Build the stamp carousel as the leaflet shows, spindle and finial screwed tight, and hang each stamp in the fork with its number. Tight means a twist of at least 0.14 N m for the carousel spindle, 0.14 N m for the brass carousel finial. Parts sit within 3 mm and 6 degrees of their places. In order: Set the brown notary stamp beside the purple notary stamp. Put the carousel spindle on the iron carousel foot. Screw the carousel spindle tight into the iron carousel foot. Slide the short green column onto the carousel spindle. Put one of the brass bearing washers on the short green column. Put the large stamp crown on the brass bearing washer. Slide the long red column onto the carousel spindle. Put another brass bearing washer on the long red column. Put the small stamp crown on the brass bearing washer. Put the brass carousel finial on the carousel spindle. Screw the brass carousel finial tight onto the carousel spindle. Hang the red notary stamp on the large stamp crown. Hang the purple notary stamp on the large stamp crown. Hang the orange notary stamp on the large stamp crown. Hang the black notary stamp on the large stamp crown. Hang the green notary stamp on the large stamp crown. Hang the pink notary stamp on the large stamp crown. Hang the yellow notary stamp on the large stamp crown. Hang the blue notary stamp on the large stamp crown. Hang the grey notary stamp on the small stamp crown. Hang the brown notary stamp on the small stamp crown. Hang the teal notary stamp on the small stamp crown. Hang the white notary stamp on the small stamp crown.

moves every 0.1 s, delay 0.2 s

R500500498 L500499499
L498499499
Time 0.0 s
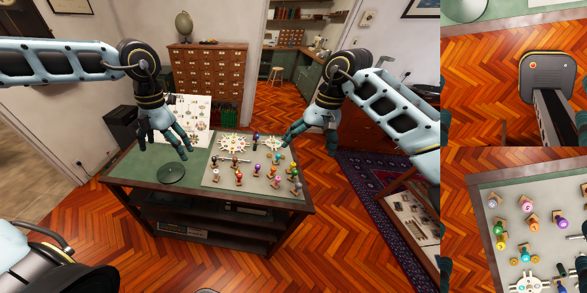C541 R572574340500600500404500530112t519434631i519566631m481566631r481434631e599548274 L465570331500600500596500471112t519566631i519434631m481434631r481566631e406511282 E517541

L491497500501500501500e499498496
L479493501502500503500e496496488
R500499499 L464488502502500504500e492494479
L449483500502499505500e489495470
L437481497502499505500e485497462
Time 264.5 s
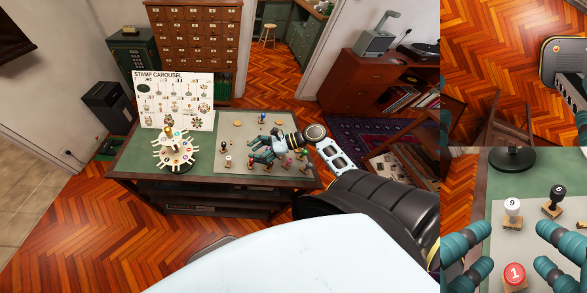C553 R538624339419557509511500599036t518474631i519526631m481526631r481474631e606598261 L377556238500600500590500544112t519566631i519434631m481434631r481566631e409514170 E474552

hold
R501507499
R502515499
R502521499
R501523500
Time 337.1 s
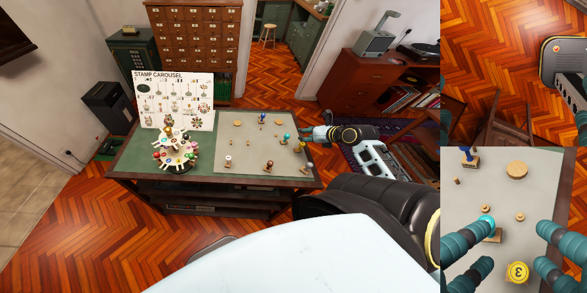C553 R602623364485570570598500521037t519473631i519527631m481526631r481474632e611590250 L377556238500600500590500544112t519566631i519434631m481434631r481566631e409514170 E474552

hold
hold
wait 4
R499507499
R499514499501500500500
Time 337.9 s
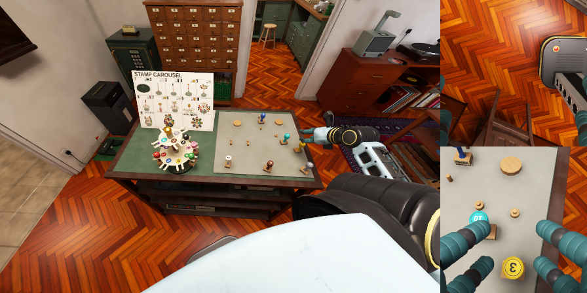C553 R603624364487571569598500519037t519473631i519527631m481526631r481474632e610590249 L377556238500600500590500544112t519566631i519434631m481434631r481566631e409514170 E474552

R499521499
R500523500
R499521500
R500517499
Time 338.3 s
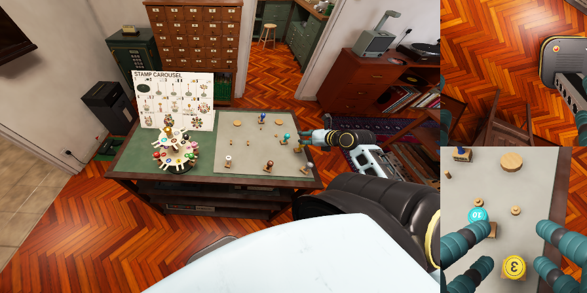C553 R603628364487570570598500518037t519473631i519527631m481526631r481474632e609591249 L377556238500600500590500544112t519566631i519434631m481434631r481566631e409514170 E474552

R500510499
hold
hold
Rt500506500i500495500m500495500r500506499
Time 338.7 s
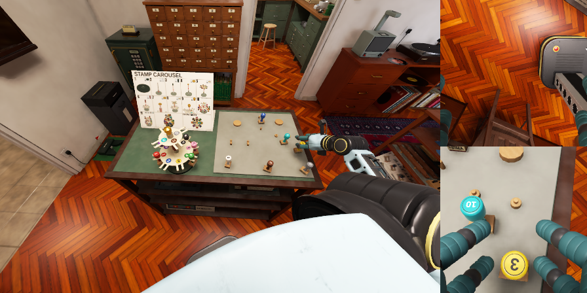C553 R602634364487570570598500519037t519473631i519527631m481526631r481474632e608593249 L377556238500600500590500544112t519566631i519434631m481434631r481566631e409514170 E474552

Rt500511500i500490500m500490500
Rt500510500i500490500
R500500500t500505500i500495500m500496500r500505500
Rt500502500i500497500m500497500r500504500
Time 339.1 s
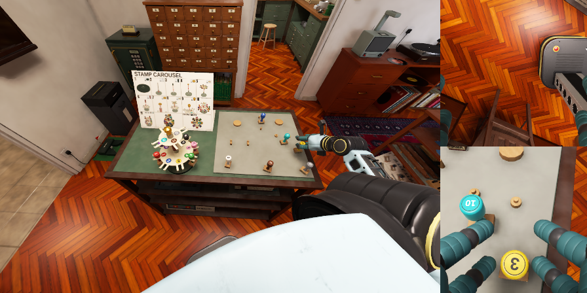C553 R602634364487570570598500519029t519478631i519523631m481523631r481477631e608593249 L377556238500600500590500544112t519566631i519434631m481434631r481566631e409514170 E474552

Rr500502500
Rt500504499i500493498m500492498r500506498
Rt500507497i500489496m500488496r500510496
hold
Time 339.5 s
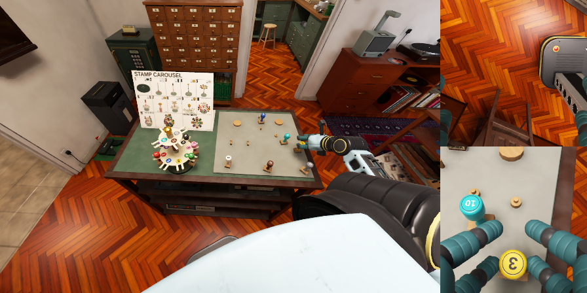C553 R602634364487570570598499519017t519484631i519517631m481519631r481480631e608593249 L377556238500600500590500544112t519566631i519434631m481434631r481566631e409514170 E474552

Rt500497501i500503501m500498500r500504500
Ri500507503
Rr500505500
Rr500506500
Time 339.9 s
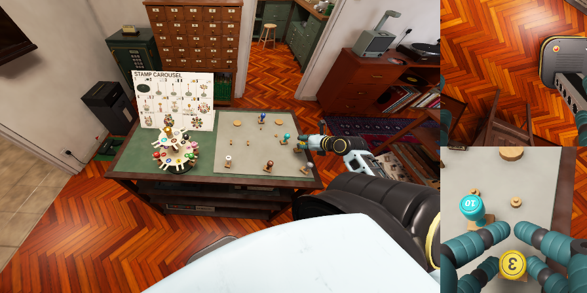C553 R602635364487570570598499519003t519489629i519508628m481517631r481481631e608593249 L377556238500600500590500544112t519566631i519434631m481434631r481566631e409514170 E474552

Rm500496499
Rm500495499r500506499
R500495500r500507499
R500485500m500494498
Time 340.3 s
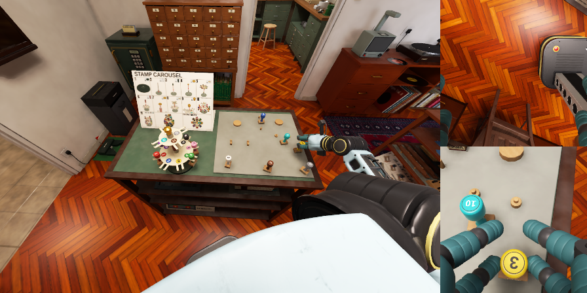C553 R602634364487570570598500519015t519484631i519516631m481519632r481481632e608593249 L377556238500600500590500544112t519566631i519434631m481434631r481566631e409514170 E474552

R499471500m500493498r500507498
R497458501m500492498r500507498e508489502
R487451506500504500500r500508497e509491510
R471450515500511500500m500491497e508495524
